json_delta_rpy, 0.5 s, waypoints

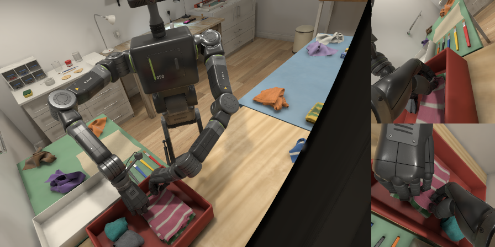R 529 -217 858, -20 -16 -97, 76 60 -26, 0, tips 17 45 121, 21 60 126, 4 58 125, -12 53 122, -28 55 109. L 476 -142 858, 11 -34 -93, 50 83 -24, 0, tips 17 -42 123, 20 -58 126, 4 -55 125, -12 -49 121, -28 -52 109. Base. Camera 1012 23 1619, -77 0 -64, 14 98 -17

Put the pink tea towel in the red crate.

{"right": {"position": {"x": -8.9, "y": -7.0, "z": -5.0}, "rotation": {"roll": -3.3, "pitch": 4.0, "yaw": -0.1}, "thumb": {"thumb_x": 0.6, "thumb_y": 13.0, "thumb_z": -6.0}, "index": {"index_x": -1.2, "index_y": -13.7, "index_z": -5.1}, "middle": {"middle_x": 0.4, "middle_y": -5.8, "middle_z": -2.6}, "ring": {"ring_x": 0.0, "ring_y": 0.8, "ring_z": 0.0}, "little": {"little_x": 0.1, "little_y": 0.0, "little_z": 0.0}}, "left": {"position": {"x": -8.6, "y": -5.9, "z": -5.0}, "rotation": {"roll": -3.4, "pitch": 2.0, "yaw": 0.1}, "thumb": {"thumb_x": 0.7, "thumb_y": -17.8, "thumb_z": -7.8}, "index": {"index_x": -0.2, "index_y": 15.0, "index_z": -5.9}, "middle": {"middle_x": 0.5, "middle_y": 5.4, "middle_z": -2.8}, "ring": {"ring_x": 0.2, "ring_y": 1.3, "ring_z": -0.6}, "little": {"little_x": -0.1, "little_y": 0.1, "little_z": 0.0}}}
